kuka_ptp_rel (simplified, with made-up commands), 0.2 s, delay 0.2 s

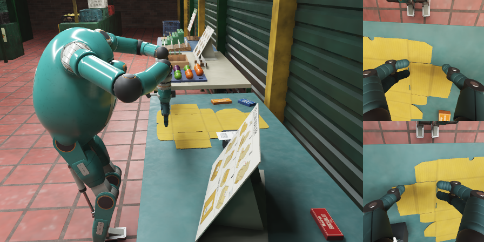R joints 65 68 -54 127 82 -84 -19, 372 -183 885, 1 13 -99, 0 99 13, 62, tips 0 -47 145, 12 32 133, -12 32 133. L joints 60 66 -51 126 78 -86 -21, 372 186 868, 1 -12 -99, 1 99 -12, 64, tips 0 47 145, 12 -34 136, -12 -34 136. Torso joints 463. Base. Camera 348 -1523 1410, 6 92 -37, 100 -7 -1

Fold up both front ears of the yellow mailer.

R: PTP_REL {A1 -0.77, A2 -0.51, A3 -0.63, A4 -0.34, A5 -1.27, A6 0.59, A7 -0.10}
R: GRIP(41.1)
R: SET_thumb({thumb_x 0.0, thumb_y 8.7, thumb_z -5.2})
R: SET_index({index_x 0.0, index_y -1.2, index_z 0.0})
R: SET_middle({middle_x 0.0, middle_y -1.2, middle_z 0.0})
L: PTP_REL {A1 -0.56, A2 -0.28, A3 -0.41, A4 -0.33, A5 -0.84, A6 0.48, A7 -0.25}
L: GRIP(41.6)
L: SET_thumb({thumb_x 0.0, thumb_y -8.4, thumb_z -6.3})
L: SET_index({index_x 0.0, index_y 3.3, index_z 0.6})
L: SET_middle({middle_x 0.0, middle_y 3.3, middle_z 0.6})
